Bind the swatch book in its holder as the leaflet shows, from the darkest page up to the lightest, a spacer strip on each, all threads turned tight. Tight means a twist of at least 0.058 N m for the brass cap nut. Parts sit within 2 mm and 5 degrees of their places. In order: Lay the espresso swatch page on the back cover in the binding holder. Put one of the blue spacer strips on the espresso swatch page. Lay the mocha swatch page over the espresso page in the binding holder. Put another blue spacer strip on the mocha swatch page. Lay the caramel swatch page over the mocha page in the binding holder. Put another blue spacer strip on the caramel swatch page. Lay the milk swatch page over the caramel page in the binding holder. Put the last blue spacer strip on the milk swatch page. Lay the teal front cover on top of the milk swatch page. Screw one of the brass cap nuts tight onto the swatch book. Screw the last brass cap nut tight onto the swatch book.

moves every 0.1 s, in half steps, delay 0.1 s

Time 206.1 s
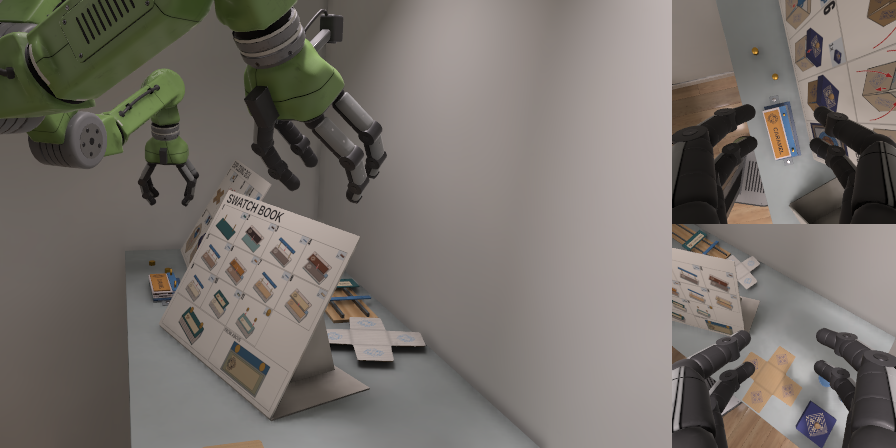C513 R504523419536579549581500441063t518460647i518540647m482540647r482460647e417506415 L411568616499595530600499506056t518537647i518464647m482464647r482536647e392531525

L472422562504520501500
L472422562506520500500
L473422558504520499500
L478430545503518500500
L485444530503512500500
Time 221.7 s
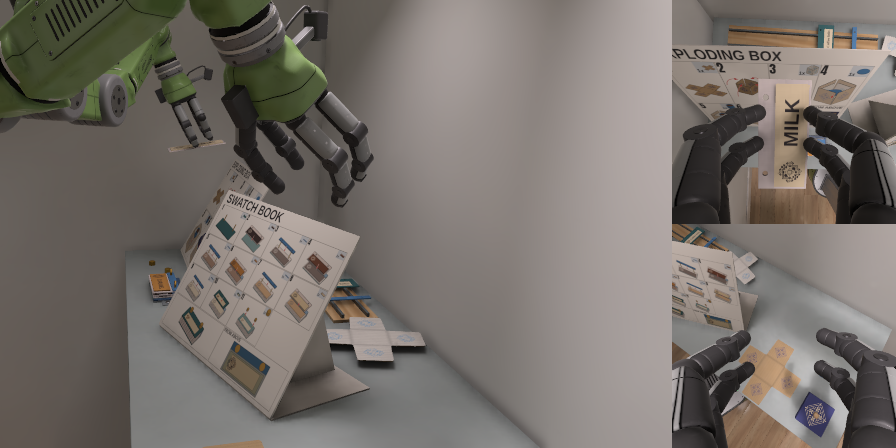C513 R500523413537579549580500440063t518460647i518540647m482540647r482460647e413506410 L426538628540591513531500405036t518526647i518474647m482471647r482529647e393515551

L520556442499536510500
L523552439499536510500
L523550439499534510500
L522550440499534510500
L516550440500536508500
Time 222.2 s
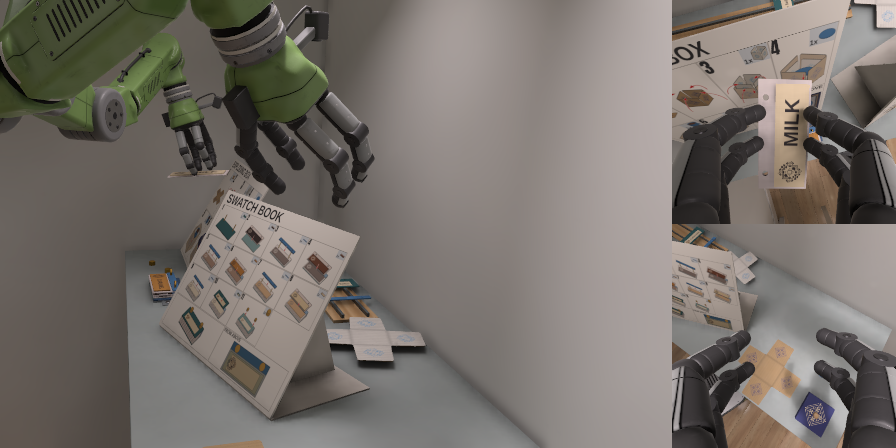C513 R500524413537579549580500440063t518460647i518540647m482540647r482460647e413506410 L432553612534594500500500400036t518526647i518474647m482471647r482529647e395522542

L513550440500536508500
L502552443500536508500
L489552448500536506500
L474548461500536503500
L461544474501536501500
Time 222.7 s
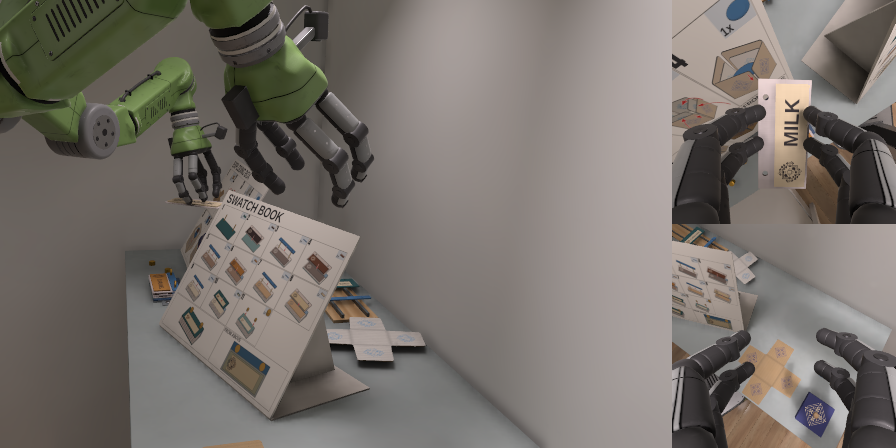C513 R500524413537579549580500440063t518460647i518540647m482540647r482460647e413506410 L433567597525597491467500406036t518526647i518474647m482471647r482529647e394528532

L453540485500536500500
L450538494500534500500e494506494
L451538502500536500500e496504501
L451540505500536500500e497504509
L453540508500536500500
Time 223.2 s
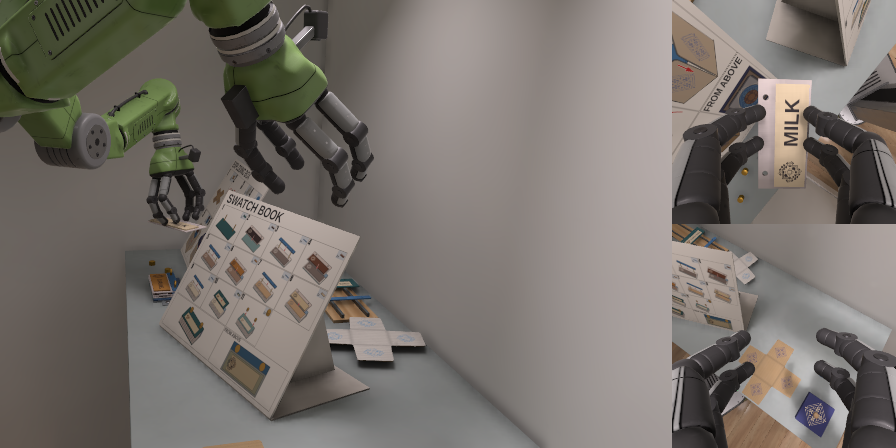C513 R500523413537579549580500440063t518460647i518540647m482540647r482460647e413506410 L422578593520597484438500422036t518526647i518474647m482471647r482529647e392532529

L458542509501536501500
L462548511501536501500
L466554509501536501500
L475558506501536501500
L483560506501534501500
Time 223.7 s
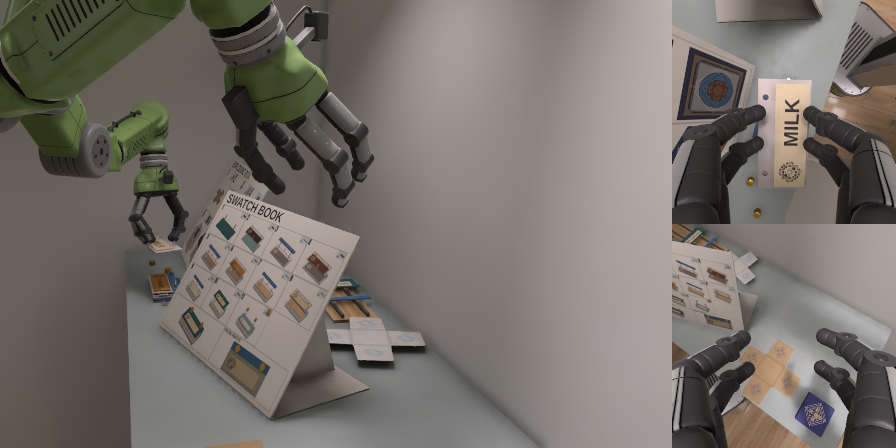C513 R500523413537579549580500440063t518460647i518540647m482540647r482460647e413506410 L411591595514597478415500447036t518526647i518474647m482471647r482529647e392537533

L490556504501526501500
L494546500501518501500
L499526499
L499508499
hold
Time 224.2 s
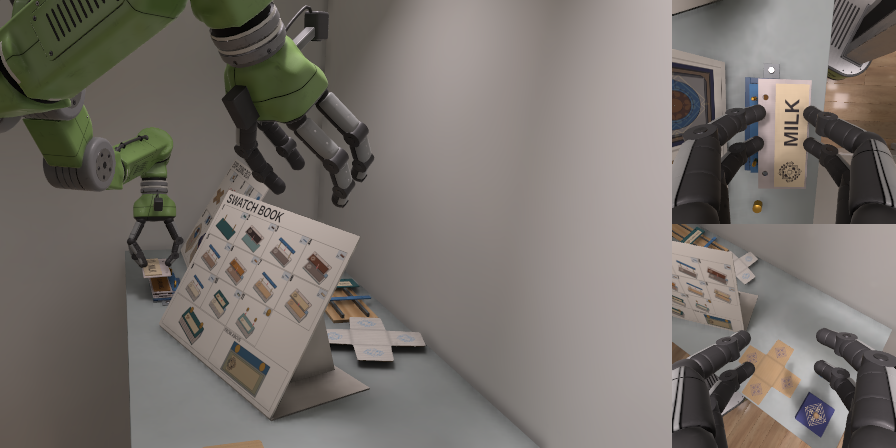C513 R500523413537579549580500440063t518460647i518540647m482540647r482460647e413506410 L409604596508597476406499466036t518526647i518474647m482471647r482529647e392542535

L496498499501500499500
hold
hold
L514504508497500503500
L527510515496498504500
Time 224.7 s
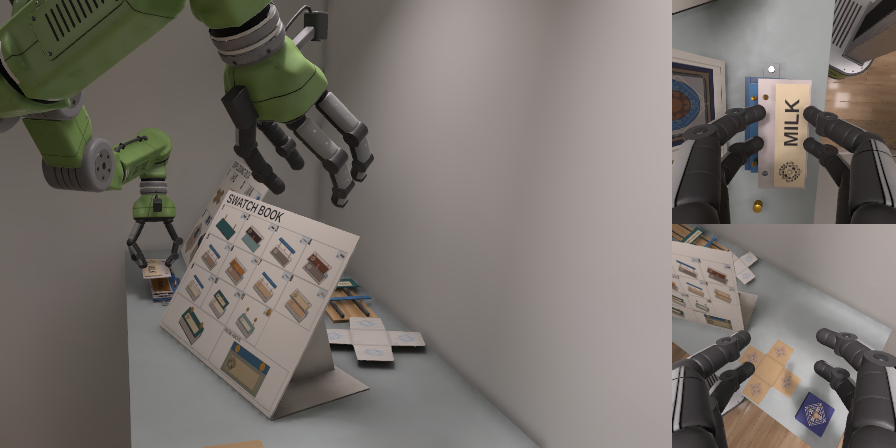C513 R500523413537579549580500440063t518460647i518540647m482540647r482460647e413506410 L409604596509597477406500466036t518526647i518474647m482471647r482529647e392542535

L521514515
L507516507
L500514500500500500500
L499510499
L497506497
